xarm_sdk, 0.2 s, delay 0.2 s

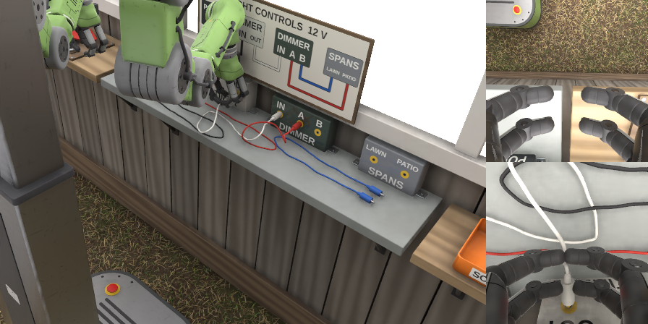R 494 1 41, 7 0 -100, 0 100 0, 0, tips 18 -8 130, 18 5 131, -18 13 130, -18 -12 130. L 353 410 88, 0 0 -100, 0 100 0, 25, tips 18 21 131, 18 -21 131, -18 -21 131, -18 21 131. Base. Camera -416 -766 760, 63 48 -61, 64 -76 7
right.set_servo_cartesian([494.1, 0.7, 41.1, 180.0, 3.9, 180.0])
right.set_gripper_position(0)
right.move_thumb(18.0, -8.1, 130.3)
right.move_index(18.4, 4.6, 130.5)
right.move_middle(-18.4, 12.6, 129.7)
right.move_ring(-18.4, -12.0, 129.6)
left.set_servo_cartesian([353.1, 409.8, 87.8, 179.8, 0.0, -180.0])
left.set_gripper_position(172)
left.move_thumb(18.4, 20.7, 130.7)
left.move_index(18.4, -20.8, 130.8)
left.move_middle(-18.4, -20.8, 130.8)
left.move_ring(-18.4, 20.9, 130.8)
base.move(0.0, 0.0, 0.0)

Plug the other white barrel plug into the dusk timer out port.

right.set_servo_cartesian([508.3, 1.2, 43.4, 180.0, 3.9, 180.0])
right.move_thumb(18.0, 8.2, 117.8)
right.move_index(18.4, -19.4, 110.9)
right.move_middle(-18.4, -11.2, 112.9)
right.move_ring(-18.4, 11.7, 112.8)
left.set_servo_cartesian([352.6, 409.9, 88.0, 179.8, 0.0, -180.0])
left.set_gripper_position(174)
left.move_thumb(18.4, 20.7, 131.0)
left.move_index(18.4, -21.1, 131.0)
left.move_middle(-18.4, -21.1, 131.0)
left.move_ring(-18.4, 21.1, 131.0)
